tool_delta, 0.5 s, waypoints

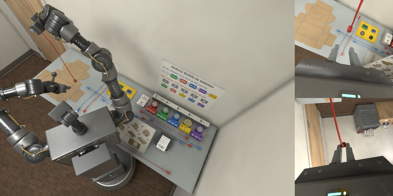R -557 600 721, -78 57 25, -30 0 -95, 14. L -526 1021 628, 17 82 54, 95 0 -31, 34. Base. Camera 1404, 6 88 48, 100 -6 0

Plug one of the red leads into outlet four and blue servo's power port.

R500500500500500500486 L556511560502501498500 B500500500
